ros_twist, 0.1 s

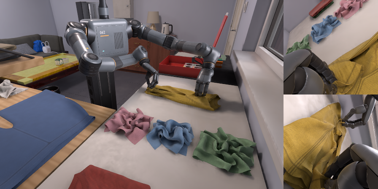R 453 33 808, 22 -49 -84, 93 37 3, 0, tips 18 43 121, 24 58 125, 6 58 124, -13 52 121. L 695 169 807, -1 -1 -100, -37 93 0, 0, tips 18 -45 121, 25 -59 125, 6 -56 124, -13 -51 121. Base. Camera 1045 -570 1199, -66 59 -47, 67 74 0

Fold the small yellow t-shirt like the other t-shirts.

right_twist: {linear: {x: -0.014, y: 0.016, z: -0.015}, angular: {x: -0.10, y: -0.03, z: 0.02}}
right_gripper: {position: 0.000}
right_thumb: {thumb_x: 0.000, thumb_y: 0.000, thumb_z: 0.000}
right_index: {index_x: 0.000, index_y: 0.000, index_z: 0.000}
right_middle: {middle_x: 0.000, middle_y: 0.000, middle_z: 0.000}
right_ring: {ring_x: 0.000, ring_y: 0.000, ring_z: 0.000}
left_twist: {linear: {x: 0.000, y: 0.018, z: -0.012}, angular: {x: -0.01, y: 0.00, z: -0.10}}
left_gripper: {position: 0.000}
left_thumb: {thumb_x: 0.000, thumb_y: 0.000, thumb_z: 0.000}
left_index: {index_x: 0.000, index_y: 0.000, index_z: 0.000}
left_middle: {middle_x: 0.000, middle_y: 0.000, middle_z: 0.000}
left_ring: {ring_x: 0.000, ring_y: 0.000, ring_z: 0.000}
cmd_vel: {linear: {x: 0.000, y: 0.000}, angular: {z: 0.00}}
